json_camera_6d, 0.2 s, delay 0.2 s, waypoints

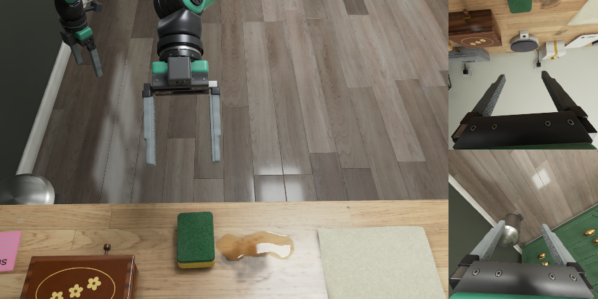R -393 -242 1189, -1 62 79, 76 51 -39, 80. L -58 9 584, 5 97 -22, 100 -4 4, 80. Camera 1612, 1 -61 -79
{"right": {"position": [-0.393, -0.242, 1.189], "rotation": [0.645, -0.597, 0.478, 0.764, 0.513, -0.391], "gripper": 0.080}, "left": {"position": [-0.058, 0.009, 0.584], "rotation": [-0.029, 0.218, 0.975, 0.998, -0.042, 0.039], "gripper": 0.080}}

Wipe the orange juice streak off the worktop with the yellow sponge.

{"right": {"position": [-0.394, -0.213, 1.227], "rotation": [0.649, -0.601, 0.466, 0.761, 0.517, -0.392], "gripper": 0.080}, "left": {"position": [-0.058, 0.041, 0.626], "rotation": [-0.027, 0.214, 0.976, 0.998, -0.044, 0.037], "gripper": 0.080}}
